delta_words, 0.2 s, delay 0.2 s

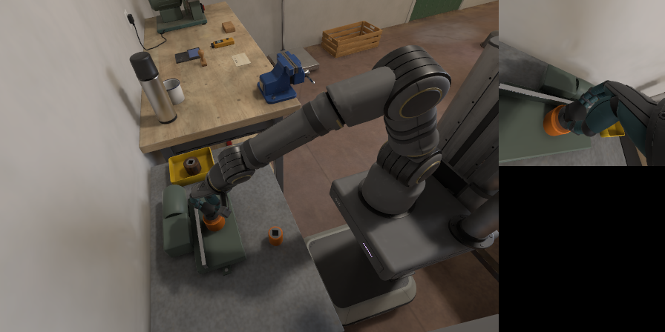R -171 548 329, 0 100 -1, -95 1 30, 34, tips 12 17 104, 18 63 105, 4 64 105. Base. Camera 672, -8 76 64, 99 11 0

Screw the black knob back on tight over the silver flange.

R right 0 cw 16 close 15t503529491i499479494m500488497 B500500500
